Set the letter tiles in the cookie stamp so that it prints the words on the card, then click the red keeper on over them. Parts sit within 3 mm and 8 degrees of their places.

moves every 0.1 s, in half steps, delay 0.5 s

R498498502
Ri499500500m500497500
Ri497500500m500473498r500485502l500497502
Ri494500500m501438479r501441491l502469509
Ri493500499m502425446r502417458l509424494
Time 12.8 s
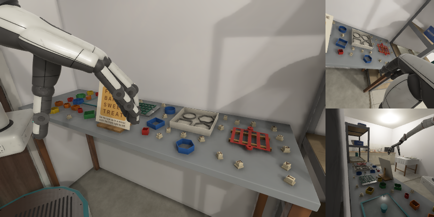C523 R460537322500600500590500544136t521485675i530648677m506649678r482650673l460647646e353453366

Rm503449441r503434425l510416453
Rm502480460r501474440l505452435
Rr501495474l502489452
Rm500499491r501500497l500501485
Ri500501500r501500494l501501494
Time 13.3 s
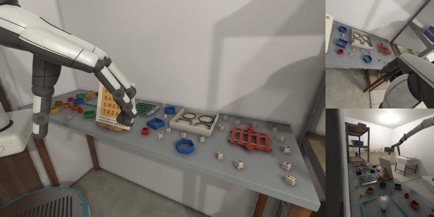C523 R460537322500600500590500544116t521484675i525648677m506597664r483603669l462623654e353453366

R500486504t500506501i500496500m500500496
R499464510500502500500t500511501i500490500
R501452536500506500500t500513501i500488500l500500499
R502454572500510500500t500513500i500489500
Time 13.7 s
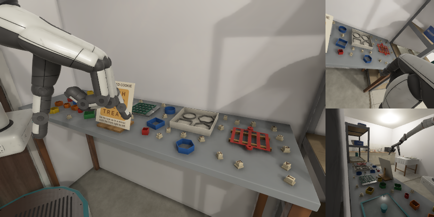C523 R460537322500600500590500544097t521484675i522643678m509562611r485557600l469555589e353453366

R503464601498512500500t500513500i500488500
R504474615498514500500t500512500i500489500
R504486617500514500500t500512500i500489500
R506490619500512500500t500511500i500488494
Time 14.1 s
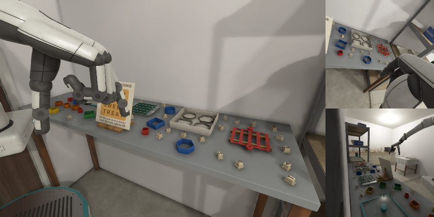C523 R460532324500600500590500543083t522493676i522635678m509562606r486557594l470556585e351452369

R505492621500512500500t500510498i500488488
R505494621502512498500t500509493i501489480
R504496617502512498500t501510485i502490485
R504498619502512500500t501507485i502490492
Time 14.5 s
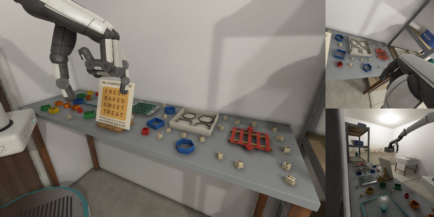C523 R461526346500600499594500533059t522510677i522620678m509562606r486557594l470556585e341447380

R506498617500510500500t500503491i502490499
R506498615500510498500t501506492i501495500
R506498615502510498500t501511495i500495500
R506500617502510498500i500495500
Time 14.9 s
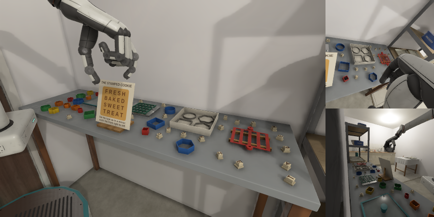C523 R463525372500600500597500524036t522524672i523602660m509562606r486557594l470556585e333446386

R506502615502512500500t501507499i500496500
R506502615502512500500t501503500
R506504617502510498500
R504508617502510498500t500502500
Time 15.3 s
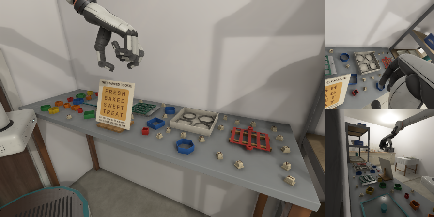C523 R464525397500600499599500516023t523533657i525592657m509562606r486557594l470556585e331446388

R506510617502512498500t500504500
R506514613502514500500t500504498i501495498m500500499r500500499l501500499
R505520601502512500500t500502500i500499500m500501500r500499500l501500500
R503528581502510498500t500503499i500496499m500500499r500500499l500500499
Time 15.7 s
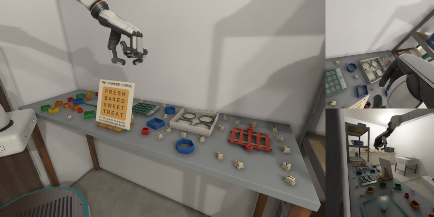C523 R466525423499600499600501508012t524542655i525588657m509561605r486557594l470556585e335446391

R501534556502508498500t500500501i500502501m500500501r500500501l500500501
R499534532m500500501
R499522512i500502500
R498508502502500500500
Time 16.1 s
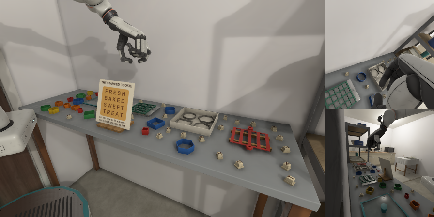C523 R467528448500600499600500498006t525546654i525586656m509561605r486557593l470556584e344448399

hold
hold
hold
hold
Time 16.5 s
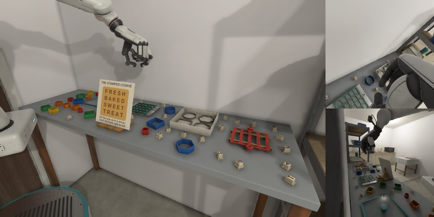C523 R468535459500600499600500493007t525546655i525587657m509562605r486557594l470556585e349450403

hold
R496496496
hold
hold
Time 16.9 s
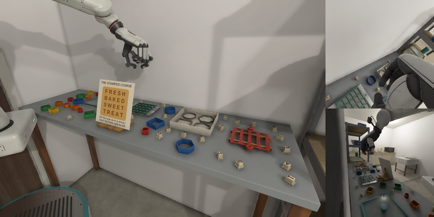C523 R468536459500600500600500493007t525546655i525588656m509562606r486557594l470556585e349450403

hold
R498500498
R498508498e500510500
R498522498e500524500
R498536498e500538500
R500546498e500544500
R498552498e502544500
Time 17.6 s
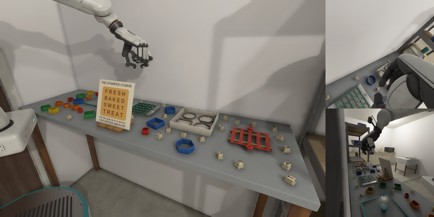C523 R468536459500600500600500493007t525546655i525588656m509562606r486557594l470556585e348450403

R498550498e502542500
R498540498e500540500
R500536498e500540500
R498534498e498540500
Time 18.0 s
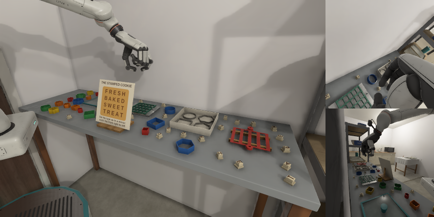C523 R468542459500600500600500493007t525546655i525588656m509562606r486557594l470556585e348457403

R498536500e498540500
R498536500e500540500
R498536498e500540500
R498532498e498542500
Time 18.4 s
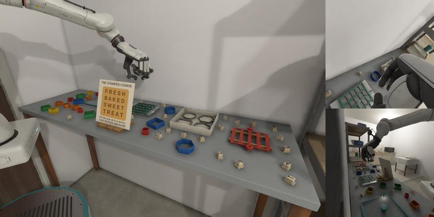C523 R468552458500600500600500493007t525546655i525588656m509562606r486557594l470556585e349466403

R498518498e498532498
hold
hold
hold
